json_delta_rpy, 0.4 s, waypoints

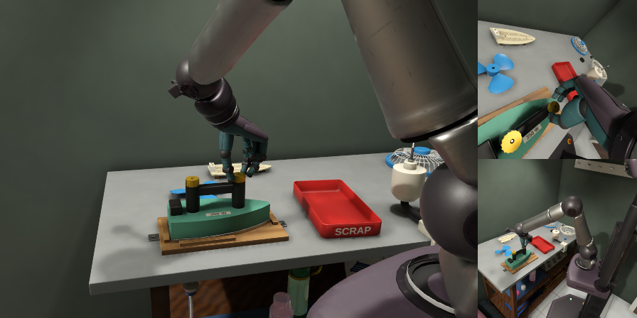R 523 4 130, 1 0 -100, 20 -98 1, 30, tips 15 24 125, 24 69 125, 7 70 125, -10 40 66, -22 39 60. Base. Camera -133 435 426, 79 -52 -32, -54 -84 1

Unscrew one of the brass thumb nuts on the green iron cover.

{"arm": {"position": {"x": -1.6, "y": 2.8, "z": -2.3}, "rotation": {"roll": 0.0, "pitch": 0.5, "yaw": -60.8}, "grip": 0.28, "thumb": {"thumb_x": 0.0, "thumb_y": 3.0, "thumb_z": 0.0}, "index": {"index_x": -1.0, "index_y": -1.0, "index_z": 0.0}, "middle": {"middle_x": 0.0, "middle_y": -2.0, "middle_z": 0.0}, "ring": {"ring_x": -0.1, "ring_y": -0.1, "ring_z": -0.1}, "little": {"little_x": 0.3, "little_y": 0.0, "little_z": 0.1}}, "base": {"forward": -0.1, "left": -0.1, "turn_left": 0.0}}
